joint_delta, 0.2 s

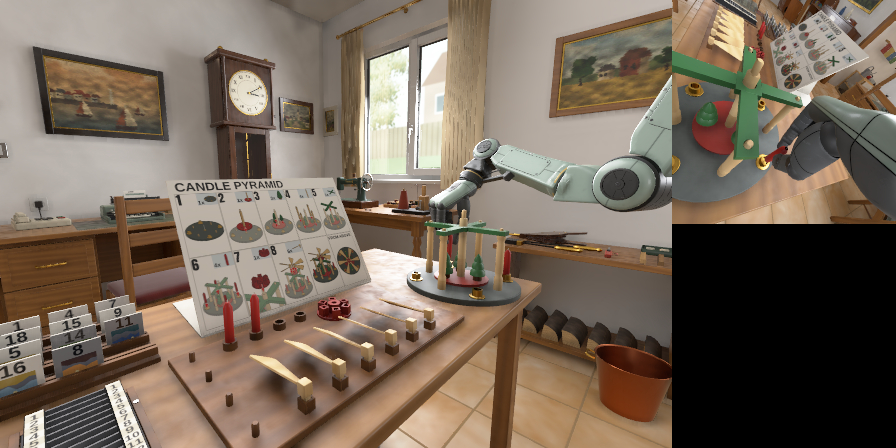R joints -1 18 91 37 -98 -70, 580 132 94, 0 0 -100, 18 98 0, 2, tips 20 40 148, 22 67 150, 8 54 76, -13 51 67. Torso joints 670. Camera -105 724 273, 92 -35 -16, -35 -94 -1

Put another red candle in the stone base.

R498500492495504498498t503514496i502485495m500500500r500500500
